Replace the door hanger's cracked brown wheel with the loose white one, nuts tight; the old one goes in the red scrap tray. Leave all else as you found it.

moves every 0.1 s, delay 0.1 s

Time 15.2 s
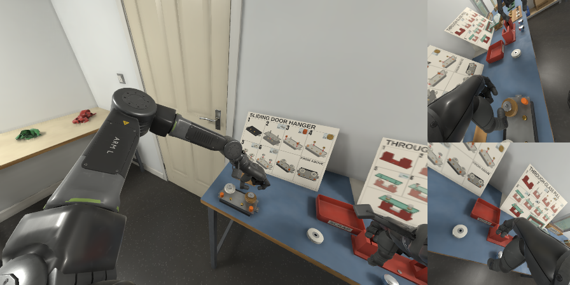C533 R602606292500600500568500574059t515510624i523584625m506584625r490540567l478539560e631552209 L538619349499600499400499506018t517477607i517429607m506456574r490460566l478461560e449531337

hold
L499499500
hold
hold
hold
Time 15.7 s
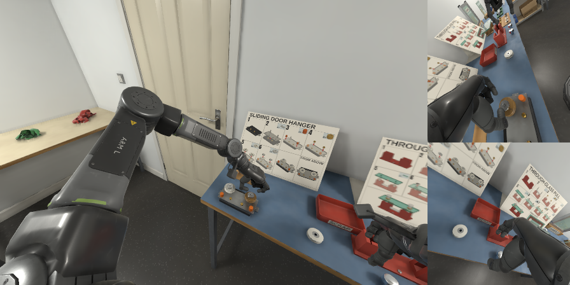C533 R602606292500600500568500574059t515510624i523584625m506584625r490540567l478539560e631552209 L538621349500600500401500517018t517477607i517429607m506456574r490460566l478461560e452531337

L499499499
R499498499
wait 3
L499489499500495500500
L498478499500490500500e494479493
L489467500501488500500e482477491
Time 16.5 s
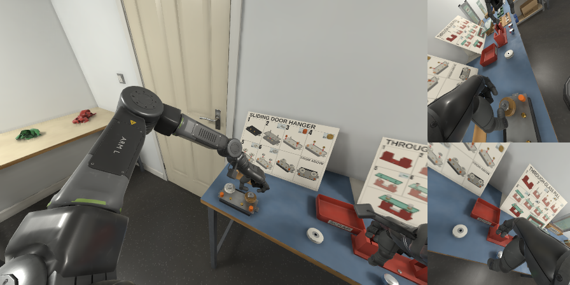C533 R601606292500600500568500574059t515510624i523584625m506584625r490540567l478539560e631552209 L537620349500600499401500514018t517477607i517429607m506456574r490460566l478461560e452529336

L478464501501488500500e470476488
L466468502500487500500e464476485
L458475503500487500500
L454479503500488500500e458484481
L456481503500488500500e459487479
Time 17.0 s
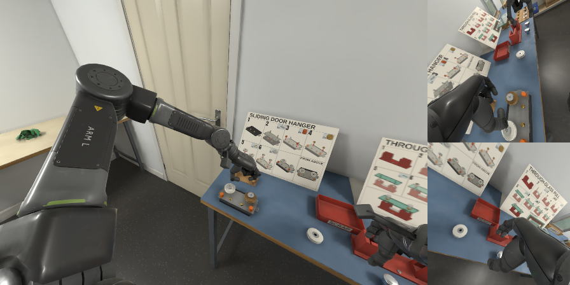C533 R602606292500600500568500574059t515510624i523584625m506584625r490540567l478539560e631552209 L525605350500600500400500492019t517477607i517429607m506456574r490460566l478461560e437517329

L464485502499488501500
L473488501500488501500
L486493500500493501500
L495497500
hold
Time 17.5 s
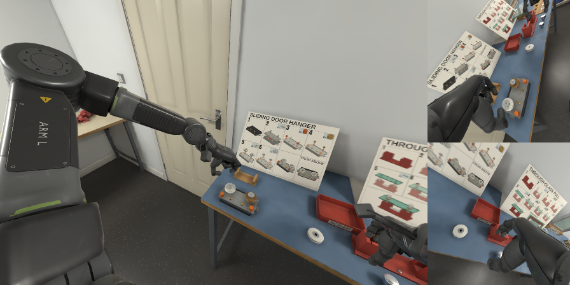C533 R602606293500600500568500574059t515510624i523584625m506584625r490540567l478539560e631552209 L509598351501600500404501473019t517477607i517429607m506456574r490460566l478461560e424509320

hold
hold
L499498500500499500500
L495497502501498500500
L490495506501497500500
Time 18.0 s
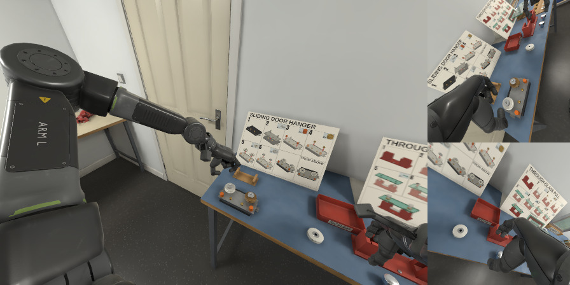C533 R602606292500600500568500574059t515510624i523584625m506584625r490540567l478539560e631552209 L509598351500600500404500472019t517477607i517429607m506456574r490460566l478461560e424509320

L484493509501496500500
L478491512501495500500
L473490514501493500500
L469490515501492499500e473507488
L465491515501491499500e469511486
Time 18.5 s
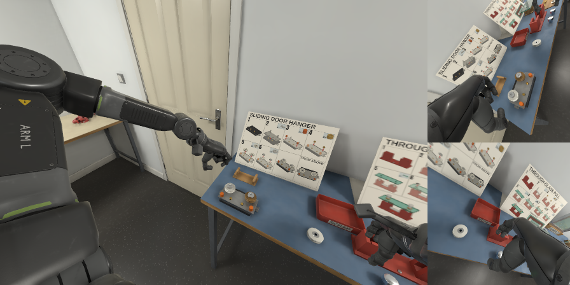C533 R602606292500600500568500574059t515510624i523584625m506584625r490540567l478539560e631552209 L500594356500600501406501465019t517477607i517429607m506456574r490460566l478461560e416510316

L463493514501490499500e469514485
L462495513500490499500e467518483
L463497510499490498500e468523484
L465501507497490497500e469527484
L470506504496491497500e471533486
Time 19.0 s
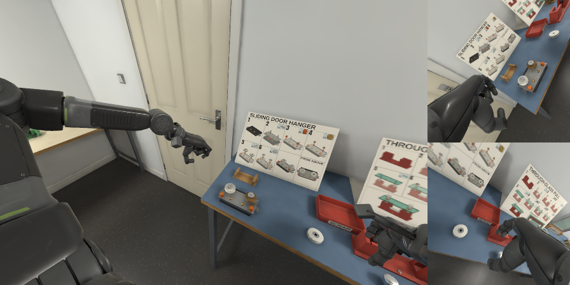C533 R602606292500600500568500574059t515510624i523584625m506584625r490540567l478539560e631552209 L481592364503600502414504449019t517477607i517429607m506456574r490460566l478461560e399519308

L476511501496493497500e475538489
L483514499496494496500e479543492
L492516498495496495500e486544497
L503518496495499495500e492547502
L513519494495502496500e498550507
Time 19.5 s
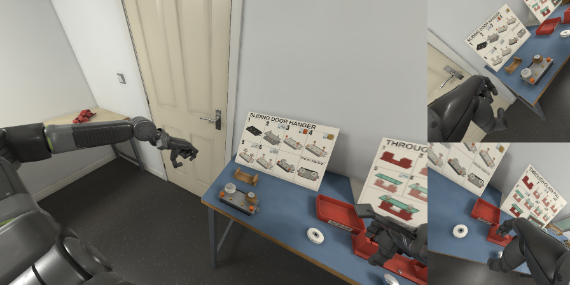C533 R602606292500600500568500574059t515510624i523584625m506584625r490540567l478539560e632552209 L470598364512599495421506438019t517477607i517429607m506456574r490460566l478461560e387539303

L522518493495504496500e505550512
L530517491496506497500e513549516
L538511491497508498500e519542520
L544508489498510499500e524535523
L547504489500511499500e529529525
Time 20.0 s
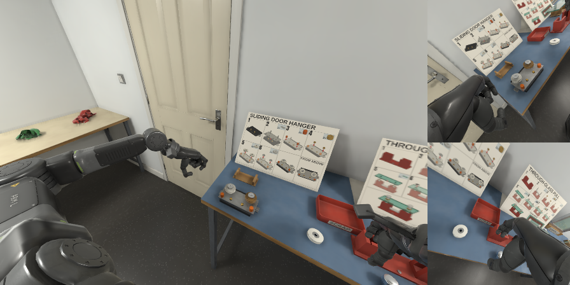C533 R602606293500600500568500574059t515510624i523584625m506584625r490540567l478539560e632552209 L483607360517597486417507445019t517477607i517429607m506456574r490460566l478461560e391564309

L548500487502512500500e532524525
L547497486503512502500e534518525
L546493486504512503500e537510526
L543491486505511503500e535506523
L539490486505511503500e535502521
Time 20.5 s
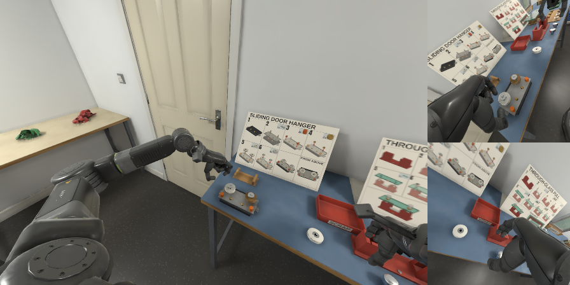C533 R602606292500600500568500574059t515510624i523584625m506584625r490540567l478539560e631552209 L507607354512598485407506464019t517477607i517429607m506456574r490460566l478461560e408575323

L534489487506510504500e533498519
L530489488507509504500e529495516
L526489489506508503500e526494513
L521490490505506503500e522493511
L516492492505505503500e518492509
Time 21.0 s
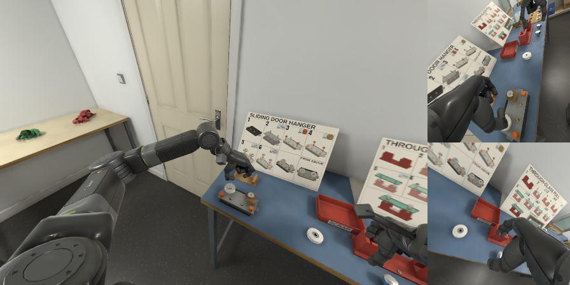C533 R602606293500600500568500574059t515510624i523584625m506584625r490540567l478539560e631552209 L524603348504600494402502481019t517477607i517429607m506456574r490460566l478461560e424574332

L511494494504504502500
L507495496503502501500
L503497498
hold
hold
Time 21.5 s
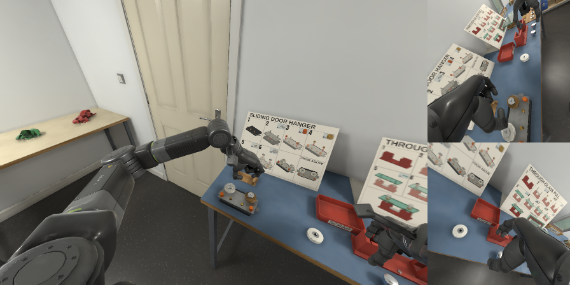C533 R602606292500600500568500574059t515510624i523584625m506584625r490540567l478539560e631552209 L529600346500600500401500487019t517477607i517429607m506456574r490460566l478461560e431572335

hold
L507510501500506500500
L515522504500512500500
L520535506500514500500
L519541506500514500500
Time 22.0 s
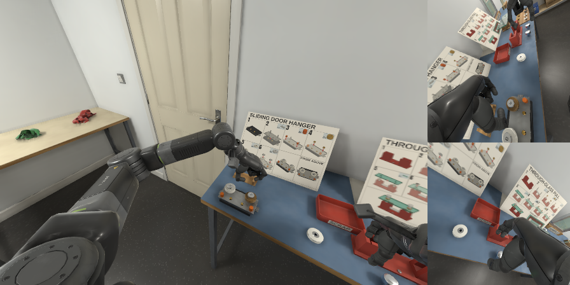C533 R602606292500600500568500574059t515510624i523584625m506584625r490540567l478539560e631552209 L533606348500600500400500497019t517477607i517429607m506456574r490460566l478461560e434574335

L512538503500514500500
L504529501501513499500
L499515499501508499500
hold
hold
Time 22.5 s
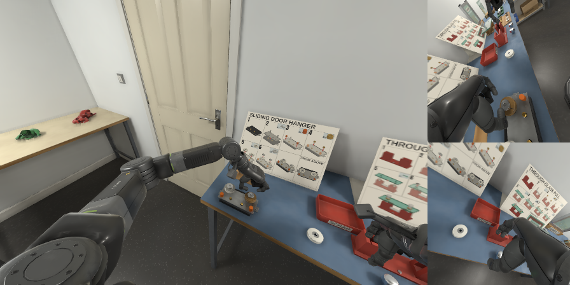C533 R601606292500600500568500574059t515510624i523584625m506584625r490540567l478539560e631552209 L537621349500600500401500517019t517477607i517429607m506456574r490460566l478461560e440582334

hold
L500503500500507500500
L500506499500514500500
L500511499500517500500
L499513499500517500500
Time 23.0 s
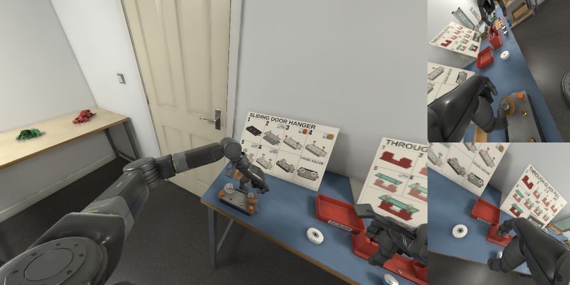C533 R602606292500600500568500574059t515510624i523584625m506584625r490540567l478539560e631552209 L538623349500600500404500529019t517477607i517429607m506456574r490460566l478461560e442582334

L499514499500518500500
L499512499500518500500
L499509499500517501500
L499506500500516501500
L500502499500510500500
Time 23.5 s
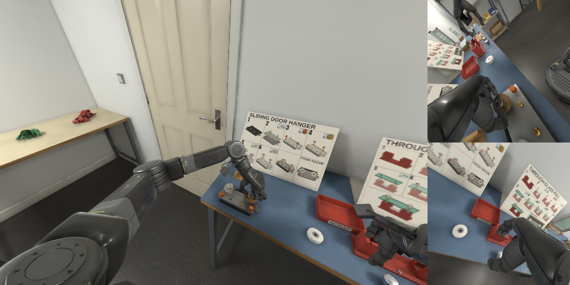C533 R601606292500600500568500574059t515510624i523584625m506584625r490540567l478539560e631552209 L538629349500600500418500557019t517477607i517429607m506456574r490460566l478461560e449585334

hold
L499499499
L498499500500500500500
hold
hold
L500499499t500497500i500503500
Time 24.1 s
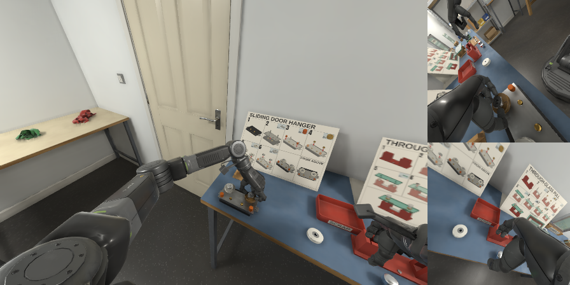C533 R602606292500600500568500574059t515510624i523584625m506584625r490540567l478539560e631552209 L537630349500600500422500562019t517477607i517429607m506456574r490460566l478461560e451585334

Lt501495500i501505501
hold
Lt500501500i500505500
Li500505500
Li500505500
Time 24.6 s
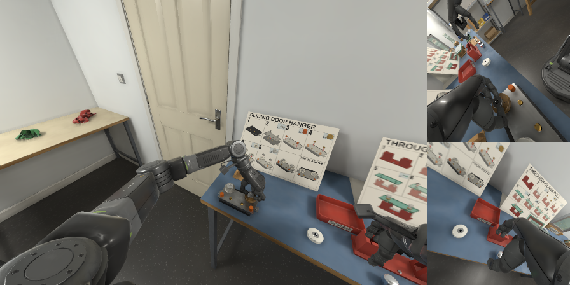C533 R602606292500600500568500574059t515510624i523584625m506584625r490540567l478539560e631552209 L538630349500600500422500562014t517475607i517435608m506456574r490460566l478461560e451585334

Lt501495498i501505498
Lt502484494i503513492m500500497r500500498l500500498
Lt503474488i505521485r500500497l501500497
Lt503473486i505524483m500500497
L499499499500499500500t503472485i505526482m500500497r500500497l501499497
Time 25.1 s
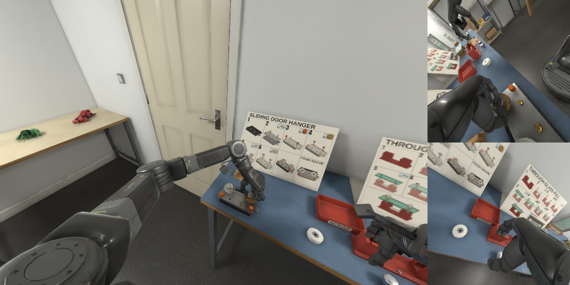C533 R601606292500600500568500574059t515510624i523584625m506584625r490540567l478539560e631552209 L538630349500600500422500562012t517473606i518436608m506456571r490460564l479461558e451585334

L499499499501492500500m500500497r500500497e493497501
L499500499501484500500m500500497l500500498
L499500499500479500500i505527481m500500497r500500497l500500498
L499500500500479500500
L499500500500479500500t507473484m500500497r500499497l500499498
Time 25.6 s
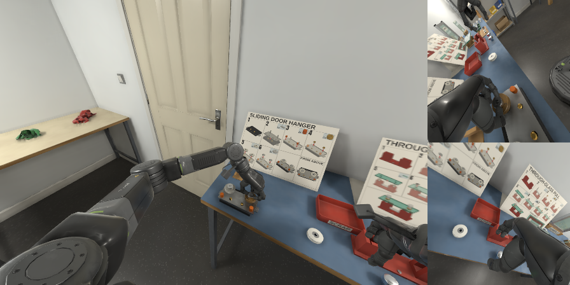C533 R602606292500600500568500574059t515510624i523584625m506584625r490540567l478539560e631552209 L538630349500600500410500544011t513472607i519436609m506456567r491460560l479460554e447585334

L500500500500478499500
L500500500500478499500t510473483m500500497r499499498l500499498
L500500500501479500500
L500500501501479500500
L500500500500480500500t512473483m500499499r500499499l500499499
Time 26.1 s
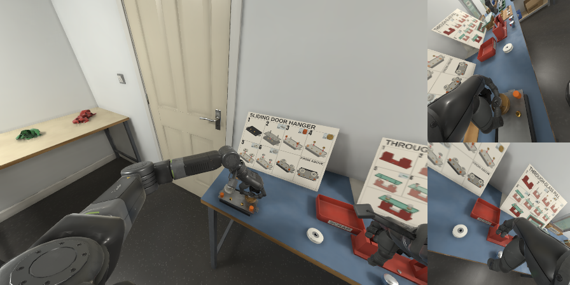C533 R602606293500600500568500574059t515510624i523584625m506584625r490540567l478539560e631552209 L538630349500600500400500509010t510471607i519436609m506456563r490459557l478459552e440585333

L500500500500486500500
L500500500
hold
hold
L500500497500482500500t504475485i505526482r500499499
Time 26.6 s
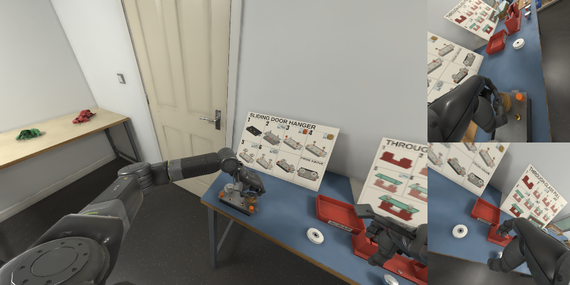C533 R602606292500600500568500574059t515510624i523584625m506584625r490540567l478539560e631552209 L537630349500600500400500493011t519472607i518436609m506455563r490458556l478458551e437585332

L499500497500464500500t502479488i504522486
L499500496500453500500t501483491i503518489
L500500497500448500500t500486493i503515491
L501500496500445500500t500488494i500514492
L502500497500444500500t502490495
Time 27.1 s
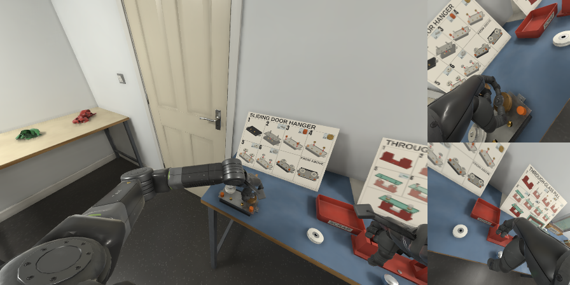C533 R602606292500600500568500574059t515510624i523584625m506584625r490540567l478539560e631552209 L537630349500600500428500430011t518472607i523436609m506455563r490457556l478458551e439590331

L501499498500444500500t502491496i499513494
L500499499501444500500i502511494
L501499499501451500500t500492496i502510495
L501499498500462501500e538501496
L502499498499469501500e528470514
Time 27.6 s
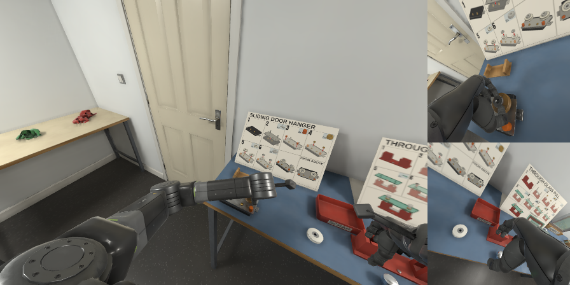C533 R602606293500600500568500574059t515510624i523584625m506584625r490540567l478539560e631552209 L537630349501600500513500401011t519472607i517436609m506455563r490457556l478458551e460600326

L502499498499470501500t501493497e525447524
L501499498499463500500e531436522
L501499499500454500500e539439513
L500499499500448501500t501494498e541451502
L501499499499446500500e538465495
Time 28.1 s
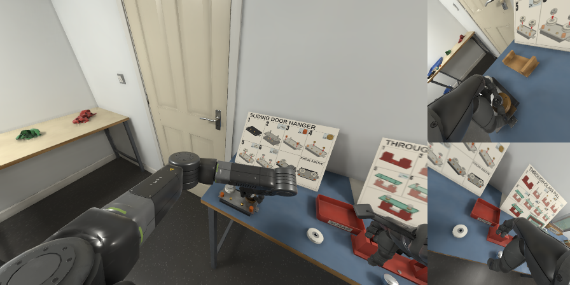C533 R602606293500600500568500574059t515510624i523584625m506584625r490540567l478539560e631552209 L537630348501600501572500431011t519472606i517435608m506455563r490457556l478458551e476577334

L500499499499460500500e526480494
L500499500499482500500
L500499500499496500500
hold
hold
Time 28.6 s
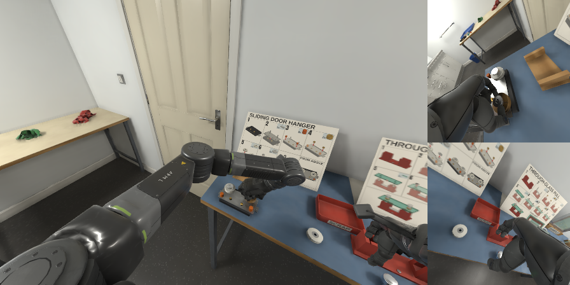C533 R602606293500600500568500574059t515510624i523584625m506584625r490540567l478539560e631552210 L537630348500600501595500469011t519472607i517435608m506455563r490457556l478458551e486567333

L500499499499501500500t500494498i502509496
L500499499499503500500t500497499i501504498e501493501
L500499499499508500500t500501500i499500500
L500499500500515500500i500499500
L500499500500531500500t500502500i500498500
L499499500500547500500t500503500i500498500e477485510
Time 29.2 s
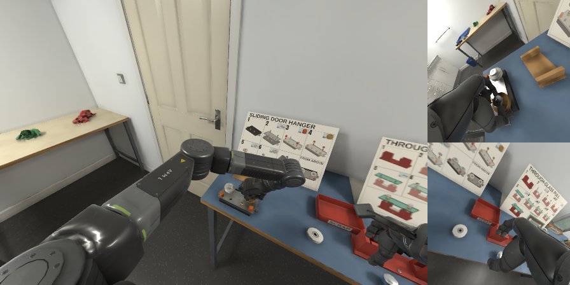C533 R601606292500600500568500574059t515510624i523584625m506584625r490540567l478539560e631552209 L537630348500600501591500459013t519473606i517434608m506455563r490457556l478458551e485565334

L499498500499556500500t499504500i499497500
L498498500499558501500t499502500e463480512
L498499500500558501500i500498500
L498499500500558500500m500501504r500502502l500502502e455484508
L499499500500558500500m500501505r500502503l500502503
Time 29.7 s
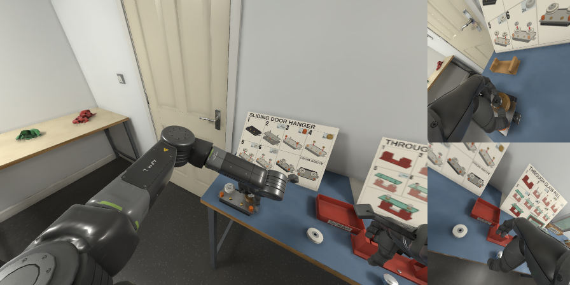C533 R601606292500600500568500574059t515510624i523584625m506584625r490540567l478539560e631552209 L537630349499600500521500402018t518476606i517430608m506455563r490457556l478458551e469557339

L499499500500558500500m500501505r500502503l501501504e451486503
Re500498500 L499500500499557500500t499500500i500500499m500500505r500502503l501501503
L499499500499555500500r500499504l501501503
L499499500500545499500r500499504l500500502
L499501500500534499500m500500502r500499503l500500502
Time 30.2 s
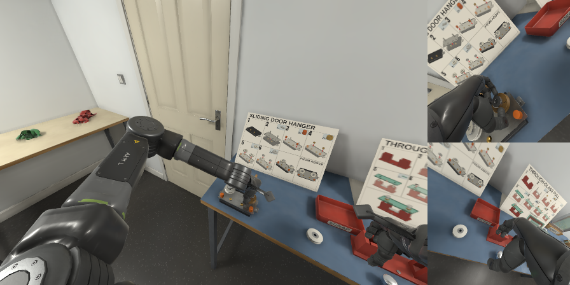C533 R602607293500600500568500574059t515510624i523584625m506584625r490540567l478539560e631552209 L537631349499600500426499432018t518476606i517430608m506456570r490460560l479460555e448550340

L500499500499529500500m500500502r500500502l500500502
L499499501499527500500m500500502r500500502
Re500501500 L500499501500525500500r500500502e503493499
L500499501500524500500i500500501e497510501
L500499500500523500500e492527502
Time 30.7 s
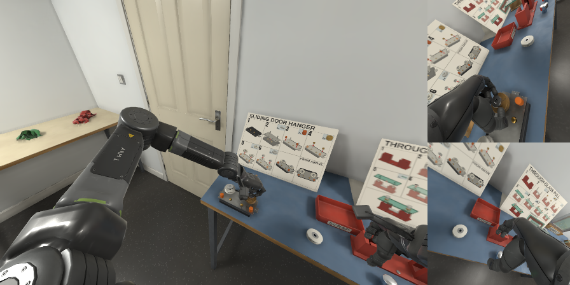C533 R602607293500600500568500574059t515510624i523584625m506584625r490540567l478539560e631552209 L537631349499600500402499480018t517476606i517430607m506456573r490459564l478461558e446544339

Re500499500 L499499499500523500500
L498499499500523500500e493533500
L499499499500529500500
L499502499500537500500m500500501l500500501
L500499499500543500500
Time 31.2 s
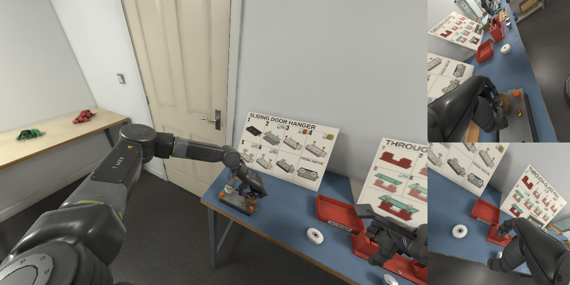C533 R602606292500600500568500574059t515510624i523584625m506584625r490540567l478539560e631551209 L537630349500600500404499529018t517476606i517430608m506456573r490459565l478461558e445560340

L500500499500549500500
L500500499500555501500e551510498
L500500498500558501500
L500499498500559501500
L499499499500558501500e562499485
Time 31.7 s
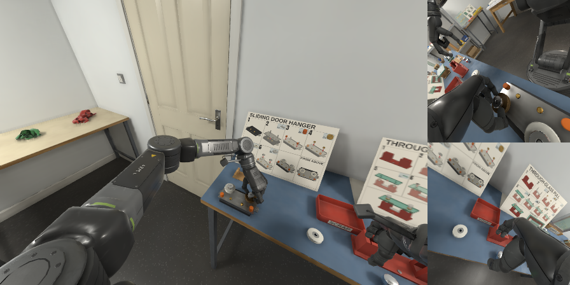C533 R602606292500600500568500574059t515510624i523584625m506584625r490540567l478539560e631551209 L538630348500600500457500590017t517476606i517430608m506456574r490459565l478461559e464565339

L499499499501554501500i499500500
L499499500501535501500
L498499500501515501500
hold
hold
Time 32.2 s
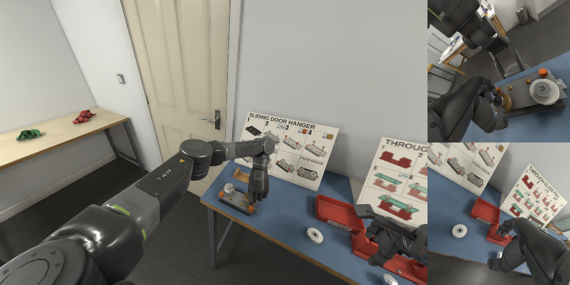C533 R601606292500600500568500574059t515510624i523584625m506584625r490540567l478539560e630551209 L537630348500600499528501596018t517476606i517430608m506456574r490459565l478461559e484566334

hold
hold
hold
L499499500501499500500t500497500i500503500m500500501r500501501
L499499500500498500500t500495500i501505500
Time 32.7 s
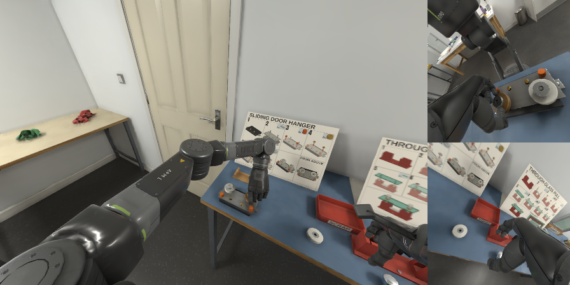C533 R601606292500600500568500574059t515510624i523584625m506584625r490540567l478539560e631551209 L537630348500600500528500596018t517476606i517430608m506456574r490459565l478461559e484565333

L499499500500496500500i501505500
L499499499500491500500t500499500i501505500
L498499499500474500500t500502500i500501500e477499509
L498500500501457499500t500498498i500503498m500500499r500500499
L498500501501449499500t501494497i501505497m500500497r500500497l501500498
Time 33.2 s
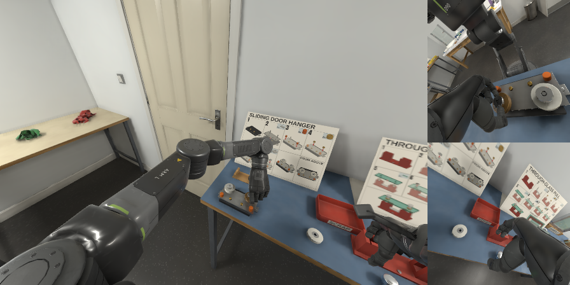C533 R601606292500600500568500574059t515510624i523584625m506584625r490540567l478539560e630551209 L537630348499600500502500600014t517475607i518435608m506456574r490460566l478461559e475565337

L498499500500446499500t501492497i501506497e444499511
L498499500500446499500m500500497r500500497l501499497
L498499499500446499500t501492498i501508498m500500497r500500497
L498499499500447498500t501493498m500500497l500500498e453488501
L499499499500450498500i501508497m500500497r500500497l500500498e465477500
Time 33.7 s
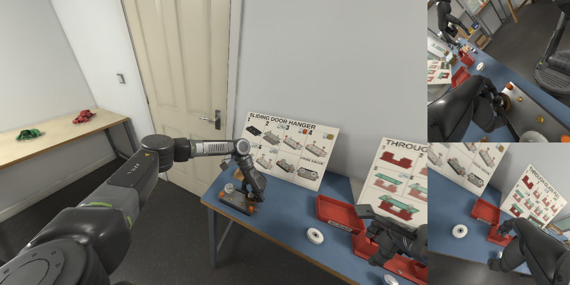C533 R601606292500600500568500574059t515510624i523584625m506584625r490540567l478539560e631551209 L538630349499600501426499567011t517472606i518435607m506456570r490460562l479460556e453564339

L499499499500458499500
L499499499500467499500m500500497r500500497l500499498e491475500
L499500499501472500500
L499500499501474500500m500500497r500499498l500499498
L499499498500474500500e498490499
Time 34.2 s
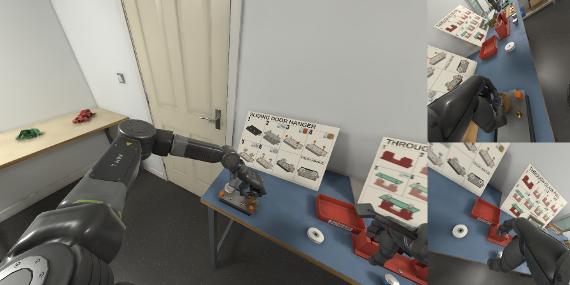C533 R602605292500600500568500574059t515510624i523584625m506584625r490540567l478539560e631551209 L537629349500600500400500503011t517472607i518435608m506456566r491460559l479459553e443551339

L499499498500473500500t501493497m500499498r499499499l500499498e492509499
L499499498500472500500e491524499
L499499499501472499500m500499498r499499499
L499499499501465500500
L500499499501457500500
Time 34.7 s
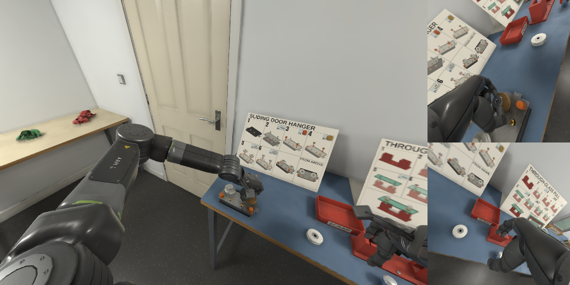C533 R602607292500600500568500574059t515510624i523584625m506584625r490540567l478539560e631552209 L537631349500600500410500456011t517472607i517435608m506455563r490459557l478458551e441556339

L500498499500450500500r500498499
L500498499500447499500e537514502
L500498499501446500500
L500498499501446500500e549512498
L500498499500446500500
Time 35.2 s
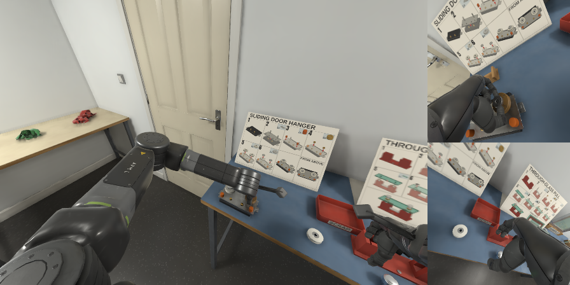C533 R602606292500600500568500574059t515510624i523584625m506584625r490540567l478539560e631551209 L537630349501600500474500404011t517472607i517435608m506455562r490457556l478458551e454563340

L500498499500446501500e547511492
L500499498499445501500e549497491
L500499498500446501500e548482490
L500498499500446501500e543477489
L500498499500446500500e537487488
